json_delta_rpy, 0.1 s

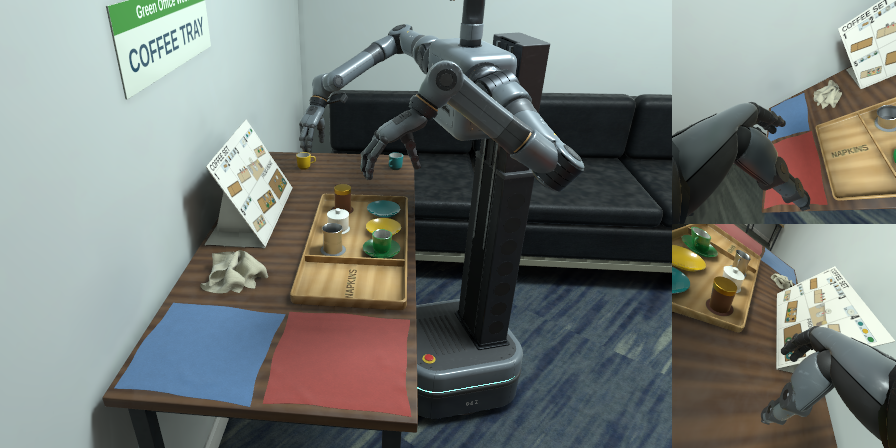R 468 -344 151, 1 0 -100, 67 74 1, 84, tips 16 -4 124, 28 97 125, 6 97 125, -13 40 67. L 416 441 381, 0 0 -100, -100 0 0, 96, tips 17 13 122, 29 -106 123, 6 -107 125, -18 -107 121. Base. Camera 759 1527 868, -17 -86 -49, -98 20 -2

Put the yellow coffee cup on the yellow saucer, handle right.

{"right": {"position": {"x": 3.2, "y": -20.7, "z": -0.2}, "rotation": {"roll": -0.2, "pitch": -0.1, "yaw": 1.2}, "grip": 0.87}}
